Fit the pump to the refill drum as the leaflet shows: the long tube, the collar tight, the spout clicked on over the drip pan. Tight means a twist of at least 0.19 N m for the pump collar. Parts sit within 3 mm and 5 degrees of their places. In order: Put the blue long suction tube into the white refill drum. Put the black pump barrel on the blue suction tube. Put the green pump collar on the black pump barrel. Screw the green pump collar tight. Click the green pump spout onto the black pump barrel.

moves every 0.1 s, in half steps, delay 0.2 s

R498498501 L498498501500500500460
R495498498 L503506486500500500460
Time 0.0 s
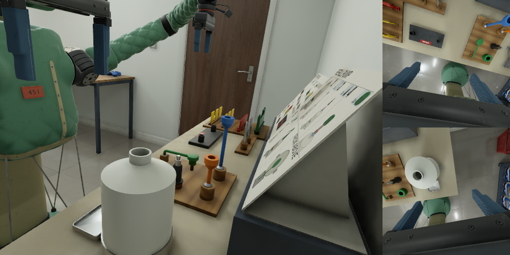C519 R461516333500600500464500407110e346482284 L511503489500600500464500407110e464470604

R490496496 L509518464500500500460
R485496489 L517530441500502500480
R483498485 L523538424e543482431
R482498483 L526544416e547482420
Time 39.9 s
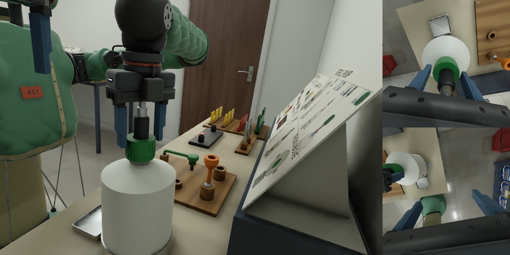C519 R446515319500600500464500407110e330491280 L482546353500600500569500572064e500502478

L499496503500388500500
L499494503499386498500e490478491
L499496503499386498500
L499494503500386500500e490480491
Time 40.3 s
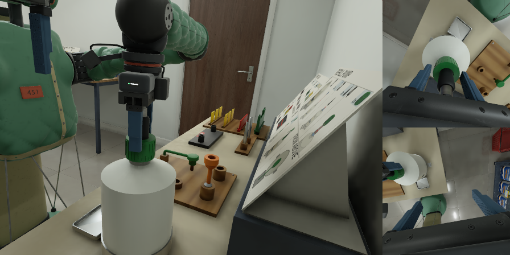C519 R446515319500600500464500407110e330491280 L482547353500600501495499600064e499496478

L497498503500390500500e489480489
L499496503500390500500e487476490
L499496503500386500500
L499494503497388499500e487474490
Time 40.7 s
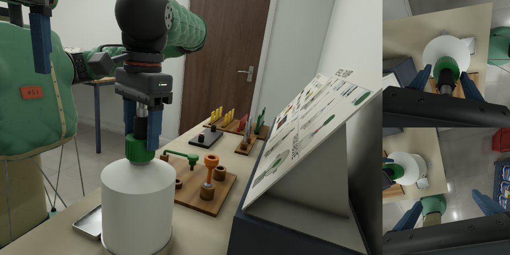C519 R446515319500600500464500407110e330491280 L482546353500600501422500563064e497490478

L497496503498388501500
L499494503500390500500e483474485
L499498503500388500500e481470484
L499496503499388498500
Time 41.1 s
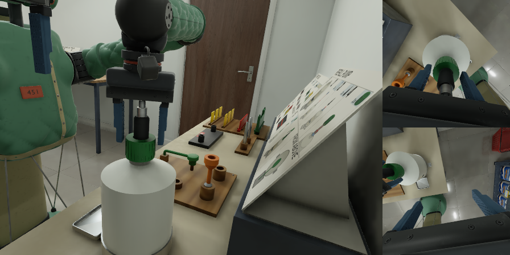C519 R446515319500600500464500407110e330491280 L482546353499600500401499484064e495483479

L500496504500388500500e479470487
L500494504498388501500
L499494503497390499500e474466485
L499496503500386500500
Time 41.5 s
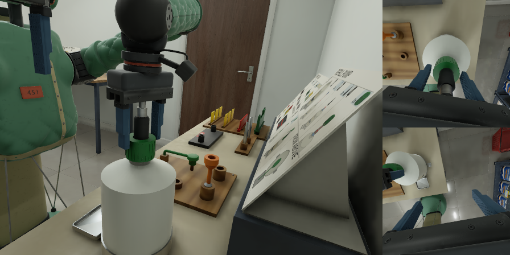C519 R446516319500600500464500407110e330491280 L482546353500600500445500416064e490474478

L499496503500386500500e469464476
L499496503500386500500
L499494503499388498500e464462476
L499496503499394498500
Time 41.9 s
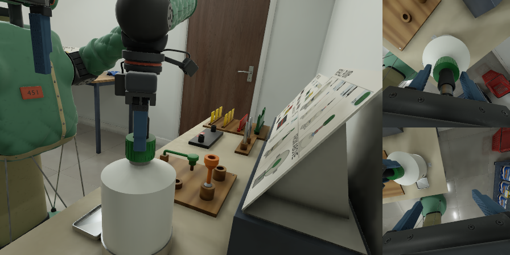C519 R446515319500600500464500407110e330491280 L482546353500600500525500403064e484464477

L497496503498434501500e478482479
hold
hold
hold
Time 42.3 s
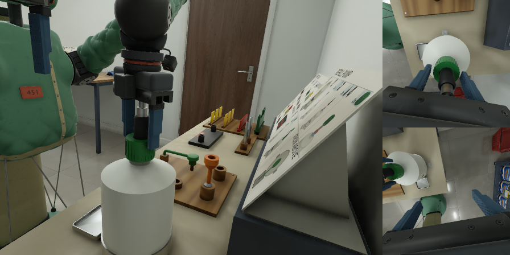C519 R446515319500600500464500407110e330491280 L482546353500600500576500435064e477455475

L499496503499500498495
hold
L499496503500500500500
L499496503500500500495
